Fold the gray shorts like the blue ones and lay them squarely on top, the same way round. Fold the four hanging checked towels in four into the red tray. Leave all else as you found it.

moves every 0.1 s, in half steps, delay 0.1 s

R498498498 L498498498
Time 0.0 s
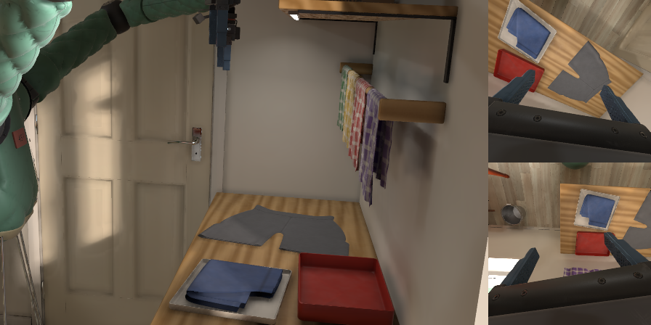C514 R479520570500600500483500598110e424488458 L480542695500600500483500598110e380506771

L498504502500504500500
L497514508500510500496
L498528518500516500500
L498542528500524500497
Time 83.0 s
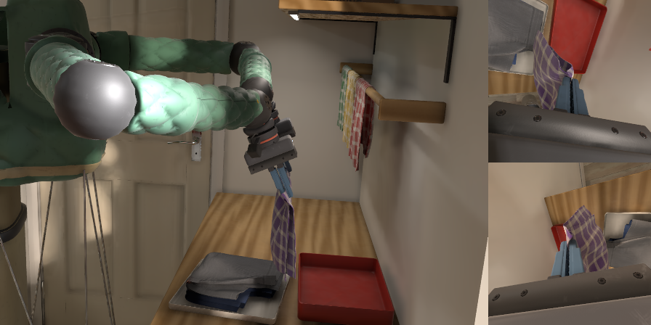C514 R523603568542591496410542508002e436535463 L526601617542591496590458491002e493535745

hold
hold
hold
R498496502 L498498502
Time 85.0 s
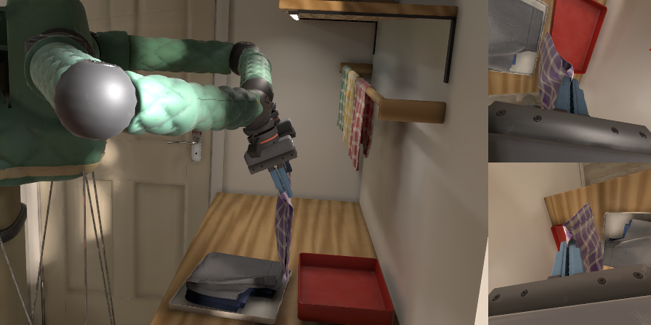C514 R523603568542591496410542508002e437535463 L527601617542591496590458491002e493535745

hold
hold
hold
hold
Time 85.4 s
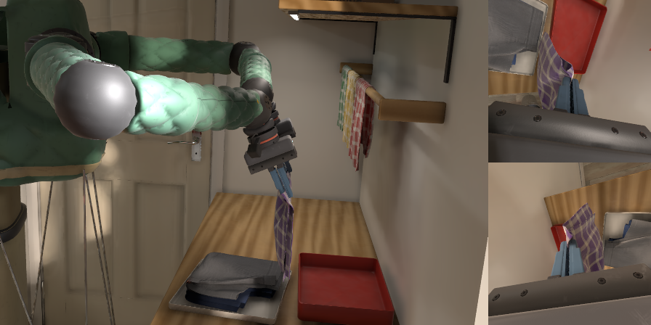C514 R523603568542591496410542508002e437535463 L527601617542591496590458491002e493535745

hold
hold
hold
hold
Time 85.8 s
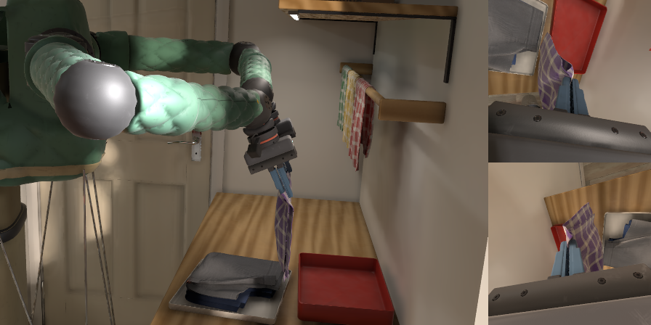C514 R523603568542591496410542508002e437535463 L527601617542591496590458491002e493535745

hold
hold
R500496518 L500498518
R503498540500500502500 L503500540
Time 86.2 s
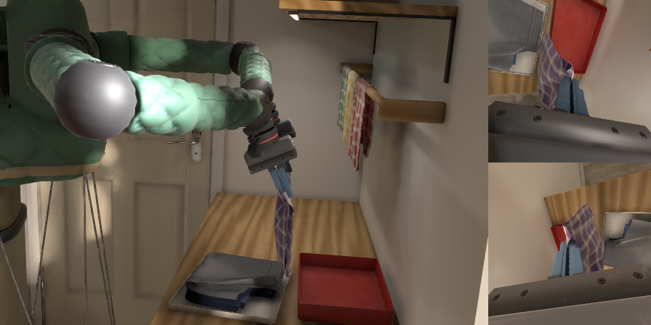C514 R523603568542591496410542508002e437535463 L527601617542591496590458491002e493535745

R510500565e580496539 L510500565500500502500
R513502585500500502500e597494552 L513502583500500504500
R516502597500500504500 L516504597500500504500
R517504601500500504500 L517506601498500504500e466506575
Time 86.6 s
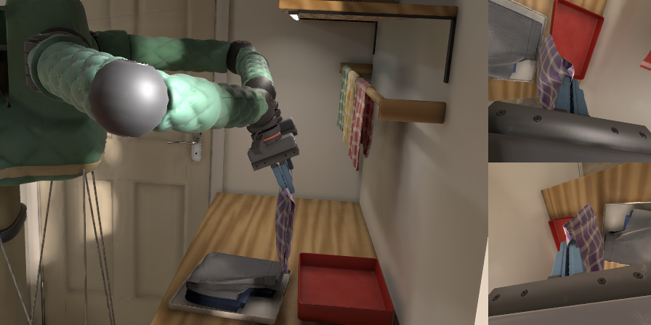C514 R525604580541591496409541508002e451534470 L529601629541591496591459491002e489535756

R517504599500500504500 L519504599500500504500e464502575
R514506597 L516506597500500504500e464504567
R516508593500500504500 L516508593e463506563
R518508595 L518506593500500502500
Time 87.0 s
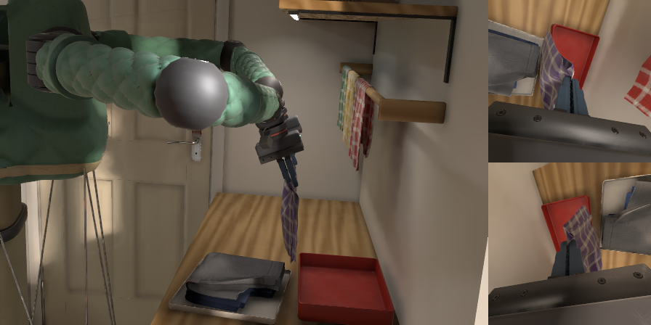C514 R529606601538592496408539509002e472534484 L534604650538592496592462491002e481535773

R518512595500500504500 L518510595500500504500
R518510595 L520510595
R520510593500500504500e572510588 L520512593500498504500
R520510589e564510585 L520512589
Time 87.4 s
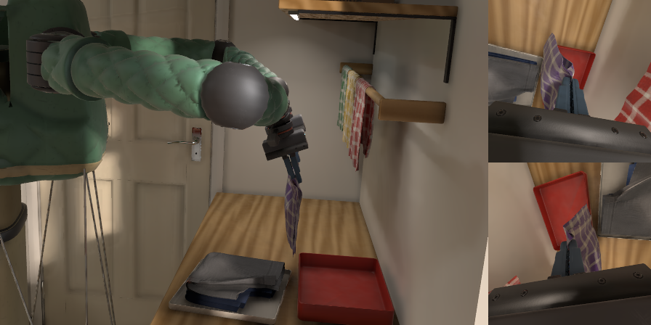C514 R534608620536593496407536509002e489536501 L538606670536593496593464491002e472536788

R520510587502500502500e558514585 L520510587500500504500
R520512589502500502500e556512589 L522510586
R524516592 L524516592
R528512594500500502500 L528514594e465508535
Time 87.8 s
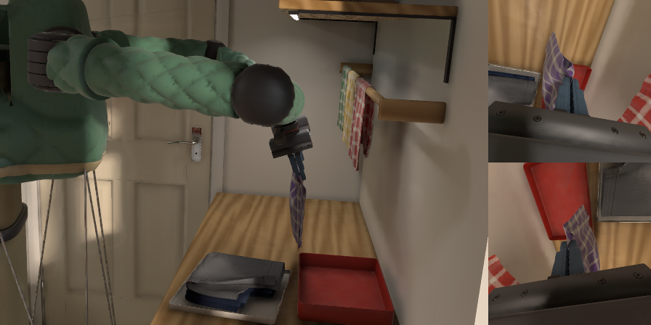C514 R539612639534594497406534509002e501538518 L543610688534594496594466491002e463537799

R528518596 L529520598502500502500e467506533
R528520596 L530520596e472510527
R528522590 L530520588500500502500e474516522
R529520584500500502500 L529520584e479516518
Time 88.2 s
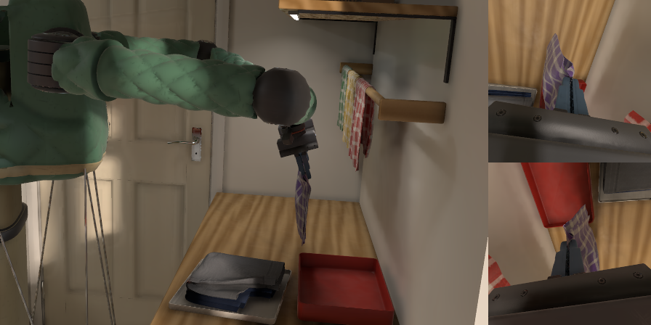C514 R546616659532595496406533509002e510541538 L550614708533594497594467491002e454538807

R527522574 L525522574
R517532561e519530575 L517528563500500502500
R514522551502498500500 L517522553
R507528540 L509530539
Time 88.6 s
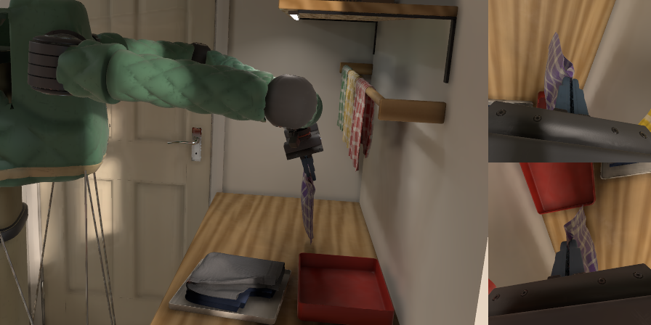C514 R552622676531595496406532509002e516545555 L556619725532595496594468491002e448540813

R502536528 L500536526502500498500
R498538520502500496500 L496536518502500496500
R491542515501500492500 L489542515499500494500
R485544513499500492500 L487544511499500492500
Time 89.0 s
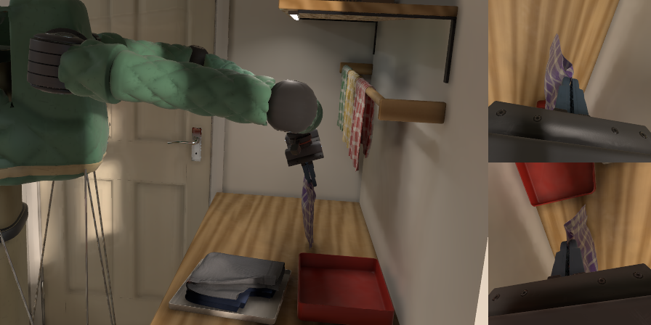C514 R553629683532595497406532508002e517549562 L557627732532595497594467491002e446543814

R481544508499500494500 L483546510499500492500
R478544504499500494500e498526522 L478542504499500492500e496528500
R476540502499500492500 L474538500499500492500e494522501
R472536500499500490500 L470536499499500492500
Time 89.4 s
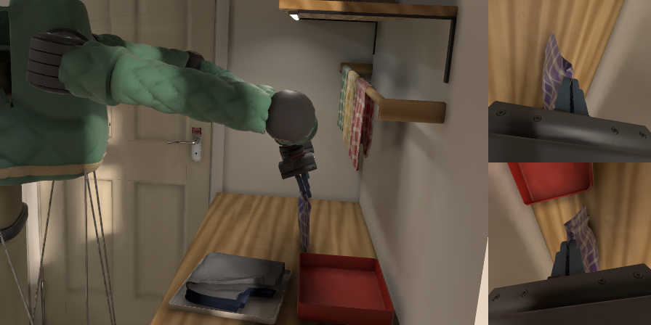C514 R550639685537593496408537508002e517555565 L554637735537593496592462491002e442548817

R464536499499500490500 L464536501499500492500
R460532501499500490500 L460534501499500490500
R458530502499500492500 L456532502499500490500
R454532502499500492500 L452532502499500490500
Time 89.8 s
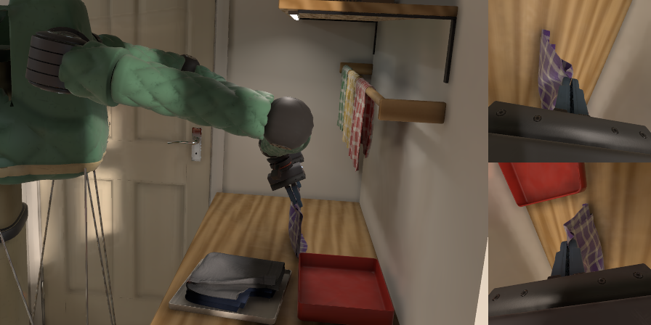C514 R543647686544590496410544508002e516559568 L547645735543590495590456491002e436553820

R454532502499500492500 L452530500499500492500
R452530502499500490500e498524522 L452530502499500492500
R452532500499500490500 L454532502499500492500
R454532502499500492500 L454534502499500490500
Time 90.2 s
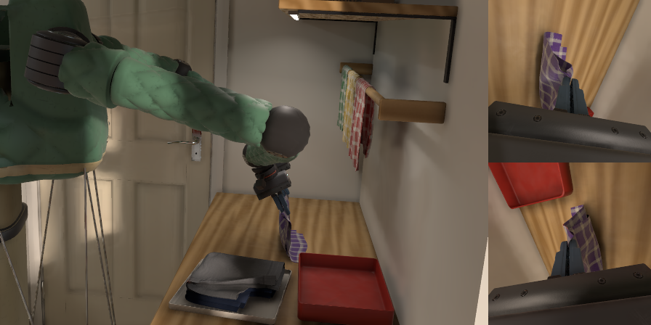C514 R534654687549587495413549508002e515565571 L537652736549587495587451492002e428558824

R456534502499500492500 L456532500499500490500
R458532502499500490500 L456534500499500490500e478526504
R458534502499500490500 L458534502499500492500
R458536502499500492500 L456536502499500492500
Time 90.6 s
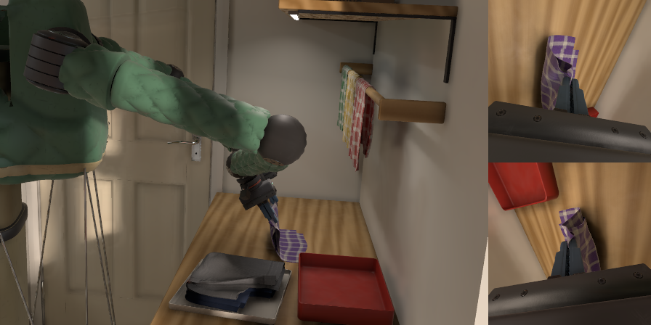C514 R525662688555584495417555507002e514571575 L528660737555583494583445492002e421563826

R458536502499500492500 L458536502499500490500
R458536502499500490500e492530529 L458536502501500490500
R460534501501500490500 L458534500501500492500
R460532501501500492500 L458534502499500492500
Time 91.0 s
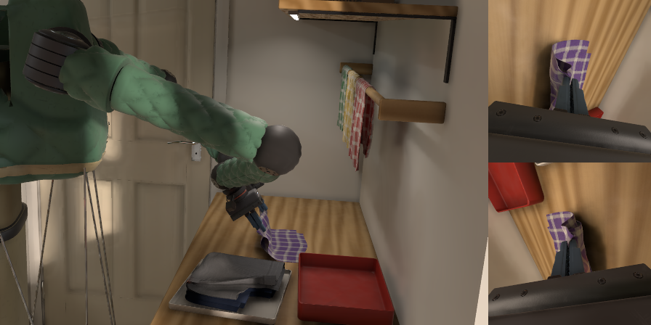C514 R516670689560580494420560507002e513578579 L519668738560580494579439492002e413569828

R458532500499500492500 L458532502499500490500
R460528501499500490500 L460528501499500490500
R460528501499500492500 L460526501499500492500
R462524501499500492500e490524529 L462526501499500494500
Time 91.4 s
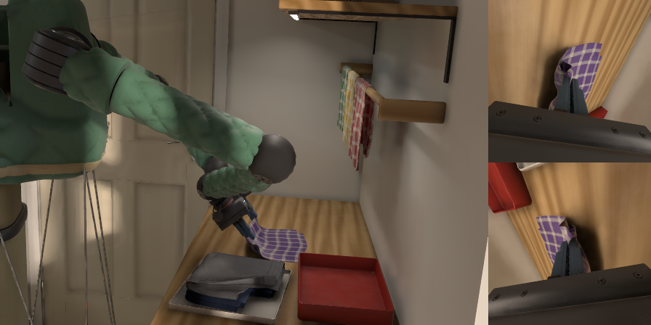C514 R508677689565576494424565507002e510585584 L511676739565576494575434493002e406575829

R460524501499500494500 L460526501499500494500
R462524501 L460524501
R462522501500500496500 L462520501500500496500e484510501
R464518501499500494500 L466516499499500494500
